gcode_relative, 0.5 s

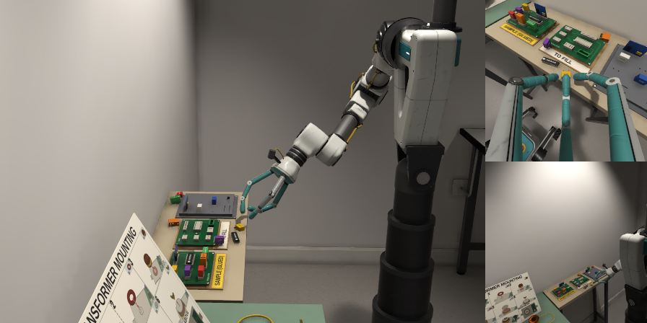R 426 -136 837, 61 43 -67, 22 -90 -37, 32, tips 0 -25 200, 21 12 199, 16 -9 181. Base. Camera 401 1415 1537, 3 -94 -33, -100 -3 0

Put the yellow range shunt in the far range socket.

G91 G1 X14.0 Y10.4 Z-24.5 A0.1 B0.1 C-1.9 S32.3
